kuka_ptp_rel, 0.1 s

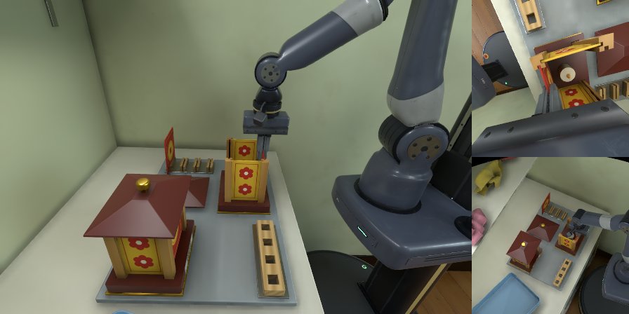R joints 16 20 106 -1 55 -98, 395 -100 155, 0 -1 -100, 99 -14 0, 2. Torso joints 469. Base. Camera 563 449 477, -15 -85 -50, -99 15 4

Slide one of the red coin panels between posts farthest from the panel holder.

GRIP(14.1)
